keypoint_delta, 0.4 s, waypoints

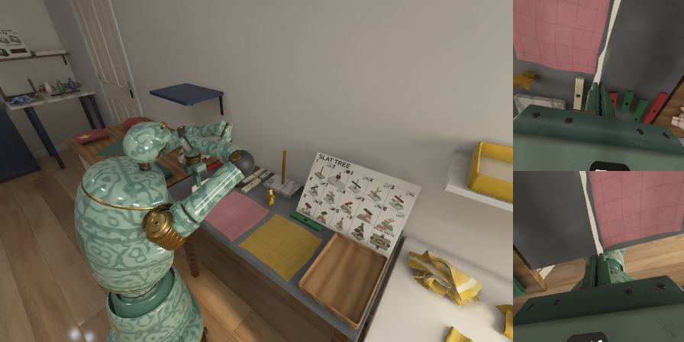R -275 631 863, 0 100 0, 74 0 -67, 2. L -154 631 994, 0 100 0, -74 0 68, 2. Base. Camera 789, -1 55 84, 100 1 0

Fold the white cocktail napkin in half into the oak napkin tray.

R501501501503500496497500502 L502501501502500495495500501 B525390499
